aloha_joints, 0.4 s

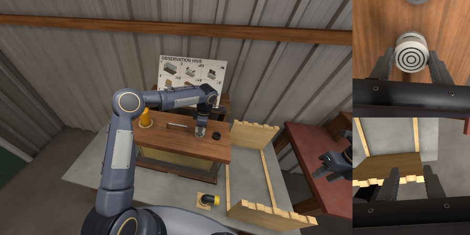R joints 31 6 2 96 -19 69 -23, 361 -450 401, 0 0 -100, -1 -100 0, 36. L joints -5 55 40 71 -49 81 -39, 533 2 345, 0 0 -100, -100 0 0, 50. Torso joints 575. Base. Camera 52 17 892, 69 17 -71, 23 -97 0
[-0.095, 0.961, 0.697, 1.238, -0.855, 1.410, -0.681, 0.46, 0.542, 0.104, 0.042, 1.673, -0.331, 1.208, -0.396, 0.33, 0.575, 0.000, 0.000, 0.000]

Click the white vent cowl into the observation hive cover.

[-0.090, 0.977, 0.683, 1.264, -0.872, 1.371, -0.674, 0.37, 0.542, 0.105, 0.042, 1.672, -0.331, 1.208, -0.396, 0.33, 0.575, 0.000, 0.000, 0.000]
